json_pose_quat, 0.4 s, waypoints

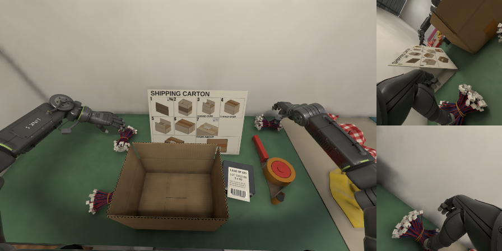R 641 -418 901, 27 -3 -96, 96 -10 28, 64, tips 13 1 105, 18 78 105, 3 78 105, -10 78 102, -23 78 91. L 532 341 901, 18 -12 -98, -8 99 -14, 64, tips 13 -1 105, 18 -78 105, 3 -78 105, -11 -78 102, -23 -78 91. Base. Camera 130 2 1398, 66 1 -75, 2 -100 0
{"right": {"position": [0.641, -0.418, 0.901], "rotation": [0.105, 0.737, 0.662, 0.092], "gripper": 0.064, "thumb": [0.013, 0.001, 0.105], "index": [0.018, 0.078, 0.105], "middle": [0.003, 0.078, 0.105], "ring": [-0.010, 0.078, 0.102], "little": [-0.023, 0.078, 0.091]}, "left": {"position": [0.532, 0.341, 0.901], "rotation": [0.089, -0.047, 0.993, -0.065], "gripper": 0.064, "thumb": [0.013, -0.001, 0.105], "index": [0.018, -0.078, 0.105], "middle": [0.003, -0.078, 0.105], "ring": [-0.011, -0.078, 0.102], "little": [-0.023, -0.078, 0.091]}, "base": [0.000, 0.000, 0.000]}

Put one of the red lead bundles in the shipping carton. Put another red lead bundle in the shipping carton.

{"right": {"position": [0.672, -0.423, 0.804], "rotation": [0.105, 0.748, 0.649, 0.090], "middle": [0.003, 0.077, 0.105], "little": [-0.024, 0.080, 0.090]}, "left": {"position": [0.546, 0.327, 0.803], "rotation": [0.090, -0.056, 0.992, -0.064], "middle": [0.003, -0.077, 0.105], "little": [-0.024, -0.080, 0.090]}}
